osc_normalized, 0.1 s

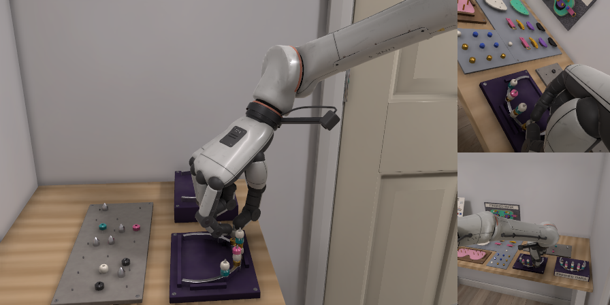R 480 -272 36, 0 0 -100, 97 24 0, 0, tips 24 52 154, 26 80 157, 9 62 93, -14 60 83, -31 58 75. Base. Camera 737 351 440, -35 -87 -36, -93 37 1

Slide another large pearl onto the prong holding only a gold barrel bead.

[-0.005, 0.001, -0.017, 0.000, 0.000, 0.000, 1.00, 0.000, 0.000, 0.000, 0.000, 0.000, 0.000, 0.000, 0.000, 0.000, 0.000, 0.000, 0.000, 0.000, 0.000, 0.000, 0.000, 0.000, 0.000]
